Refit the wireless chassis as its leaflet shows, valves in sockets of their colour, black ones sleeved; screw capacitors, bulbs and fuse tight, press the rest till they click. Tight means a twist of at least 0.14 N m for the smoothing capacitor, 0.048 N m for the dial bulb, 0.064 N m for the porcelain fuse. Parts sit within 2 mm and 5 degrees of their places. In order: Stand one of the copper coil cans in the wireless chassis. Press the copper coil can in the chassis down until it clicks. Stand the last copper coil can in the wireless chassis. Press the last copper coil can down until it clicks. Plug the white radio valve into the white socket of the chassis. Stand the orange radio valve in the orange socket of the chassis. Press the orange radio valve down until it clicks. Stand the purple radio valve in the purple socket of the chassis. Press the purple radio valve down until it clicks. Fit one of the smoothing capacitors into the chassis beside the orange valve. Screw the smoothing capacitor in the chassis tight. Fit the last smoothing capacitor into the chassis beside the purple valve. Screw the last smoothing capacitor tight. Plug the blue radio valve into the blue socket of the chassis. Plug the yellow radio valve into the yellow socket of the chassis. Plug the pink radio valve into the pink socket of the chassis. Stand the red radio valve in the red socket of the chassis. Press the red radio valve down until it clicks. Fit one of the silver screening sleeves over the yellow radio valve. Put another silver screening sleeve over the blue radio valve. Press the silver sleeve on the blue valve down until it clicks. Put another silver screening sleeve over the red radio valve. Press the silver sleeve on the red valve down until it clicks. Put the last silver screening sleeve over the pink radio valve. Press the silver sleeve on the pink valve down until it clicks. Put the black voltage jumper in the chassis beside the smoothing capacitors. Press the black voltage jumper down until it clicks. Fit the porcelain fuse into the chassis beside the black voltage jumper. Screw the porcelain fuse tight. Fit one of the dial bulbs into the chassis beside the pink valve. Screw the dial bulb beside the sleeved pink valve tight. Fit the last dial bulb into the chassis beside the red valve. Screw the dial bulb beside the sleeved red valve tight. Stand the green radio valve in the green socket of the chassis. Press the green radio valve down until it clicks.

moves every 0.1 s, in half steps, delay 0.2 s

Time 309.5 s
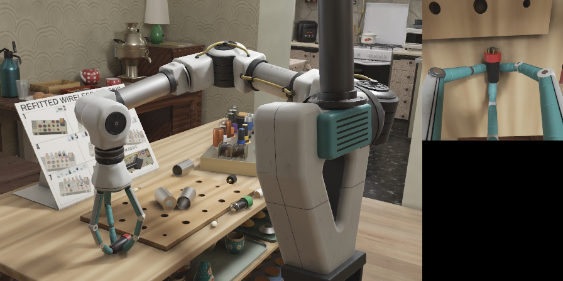C516 R454632499503600505543503410026t500482700i517510700m483510700e512539556

hold
hold
R500500497i492493497
R500490497
R500480497
R500464497
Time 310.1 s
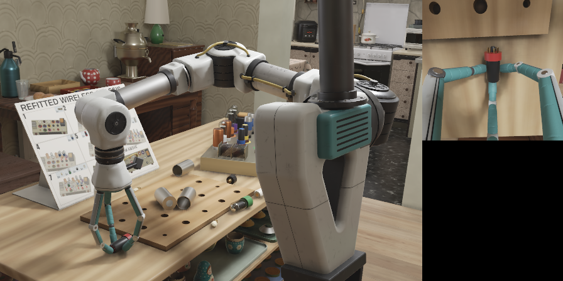C516 R454632499503600505543503410023t500482699i516510699m485509698e512539556

R501454499
R501448499
R501452499
R500466497
hold
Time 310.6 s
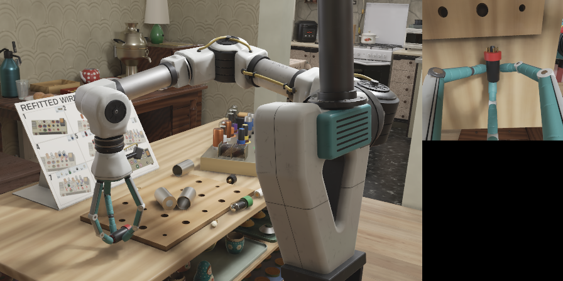C516 R454624499503600505543503410023t500482699i517510699m485509698e514535557

Ri491493496m506497498
hold
hold
R505490507500496500500
R508480518500488500500
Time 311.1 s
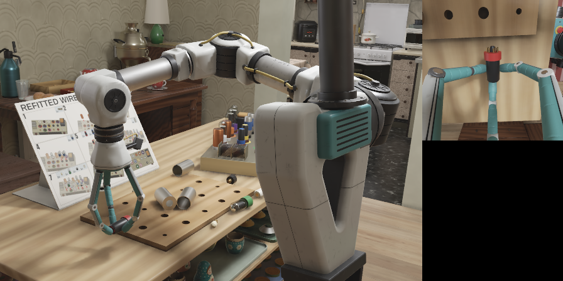C516 R454621499503600505543503410023t500482699i516510699m485509698e514533556

R514480532501476501500
R519486542501462501500
R521496551501446501500i492492497
R523500558503434500500
R524504562503428500500
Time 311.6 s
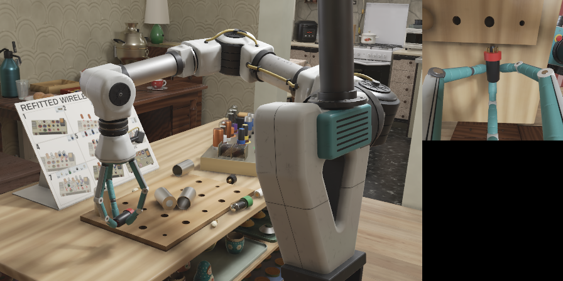C516 R456618505502600506555504417023t500482699i516510699m485509698e520532561

R526506564506426500500
R526510564506424500500e559504540
R526510564506424500500e561500537
R524512560506428500500
R523512555506436500500
